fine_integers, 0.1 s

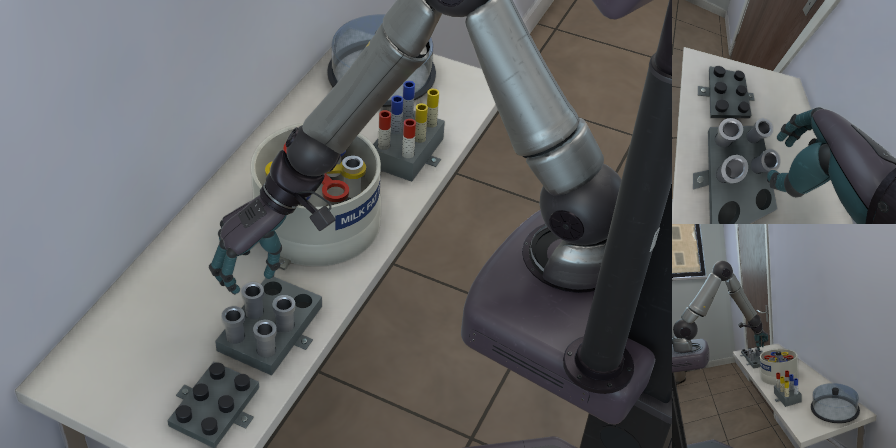R 475 225 108, 0 1 -100, 49 87 0, 43, tips 15 18 124, 24 76 125, 6 76 125, -10 40 66, -21 39 60. Base. Camera -320 1060 1365, 43 -56 -71, -80 -60 0
47460,22496,10786,-8034,-30348,-77,4276,1498,1778,12432,2413,7553,12519,636,7555,12544,-982,4048,6581,-2135,3928,5953,0,0,0

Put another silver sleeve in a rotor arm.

47489,22414,10601,-8035,-30345,-73,4316,1507,1731,12435,2410,7558,12516,633,7505,12545,-983,4047,6592,-2099,3911,5964,0,-1,0
